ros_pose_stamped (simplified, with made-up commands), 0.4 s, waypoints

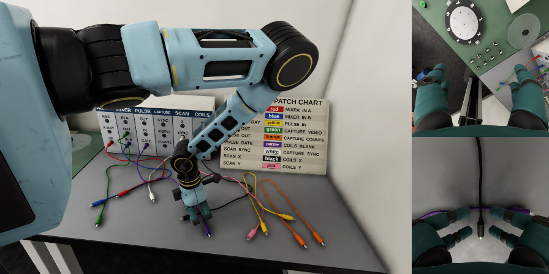R 138 -403 7, -1 -13 -99, -99 10 0, 27, tips 19 -22 109, 19 21 109, -19 21 110, -19 -21 109. L 547 106 361, 0 0 -100, 29 -96 0, 112, tips 19 66 131, 19 -66 131, -19 -66 131, -19 66 131. Base. Camera -256 -198 520, 76 -44 -48, -49 -87 3
right_pose: {position: {x: 0.1383, y: -0.4034, z: 0.0074}, orientation: {x: 0.668, y: -0.741, z: 0.044, w: 0.049}}
right_gripper: {position: 0.0265}
right_thumb: {thumb_x: 0.0186, thumb_y: -0.0216, thumb_z: 0.1091}
right_index: {index_x: 0.0186, index_y: 0.0211, index_z: 0.1093}
right_middle: {middle_x: -0.0186, middle_y: 0.0214, middle_z: 0.1095}
right_ring: {ring_x: -0.0186, ring_y: -0.0209, ring_z: 0.1090}
left_pose: {position: {x: 0.5474, y: 0.1062, z: 0.3611}, orientation: {x: -0.989, y: -0.148, z: 0.002, w: 0.000}}
left_gripper: {position: 0.1117}
left_thumb: {thumb_x: 0.0186, thumb_y: 0.0661, thumb_z: 0.1310}
left_index: {index_x: 0.0186, index_y: -0.0661, index_z: 0.1310}
left_middle: {middle_x: -0.0186, middle_y: -0.0661, middle_z: 0.1310}
left_ring: {ring_x: -0.0186, ring_y: 0.0661, ring_z: 0.1310}
base: {forward: 0.0000, left: 0.0000, turn_left: 0.000}

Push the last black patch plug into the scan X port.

right_pose: {position: {x: 0.1383, y: -0.4037, z: -0.0060}, orientation: {x: 0.669, y: -0.740, z: 0.048, w: 0.054}}
right_gripper: {position: 0.0264}
right_index: {index_x: 0.0186, index_y: 0.0219, index_z: 0.1096}
right_middle: {middle_x: -0.0186, middle_y: 0.0216, middle_z: 0.1096}
right_ring: {ring_x: -0.0186, ring_y: -0.0206, ring_z: 0.1091}
left_pose: {position: {x: 0.5470, y: 0.1062, z: 0.3614}, orientation: {x: -0.989, y: -0.148, z: 0.002, w: 0.000}}
